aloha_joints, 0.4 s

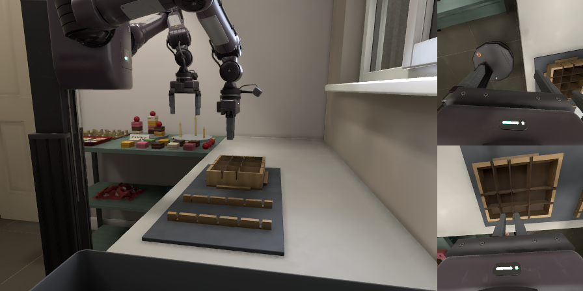R joints 102 22 -115 96 -68 9 0, 476 -80 147, 0 0 -100, -29 -96 0, 18. L joints 132 38 -130 139 -59 13 -120, 321 152 210, -1 0 -100, 84 -54 0, 110. Torso joints 738. Base. Camera 345 -1030 301, 9 98 -19, 100 -9 0
[2.298, 0.668, -2.271, 2.426, -1.027, 0.220, -2.097, 1.00, 1.788, 0.389, -2.011, 1.684, -1.190, 0.157, 0.001, 0.16, 0.738, 0.000, 0.000, 0.000]

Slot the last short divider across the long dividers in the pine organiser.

[2.297, 0.667, -2.271, 2.425, -1.027, 0.220, -2.098, 1.00, 1.800, 0.444, -2.009, 1.756, -1.195, 0.140, 0.015, 0.77, 0.738, 0.000, 0.000, 0.000]
